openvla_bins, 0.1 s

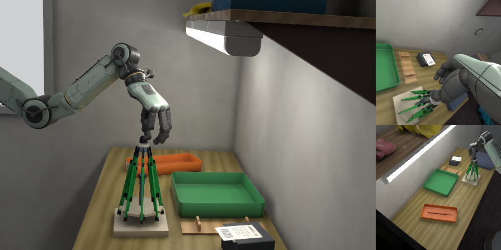R -102 35 1318, -6 97 22, 73 20 -66, 30, tips 21 30 149, 31 80 150, 8 79 150, -13 51 69. Base. Camera 634, 6 -97 -23

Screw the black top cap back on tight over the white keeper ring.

129 128 128 130 114 125 55 128 128 128 128 128 128 128 128 128 128 128 128 128 128 128
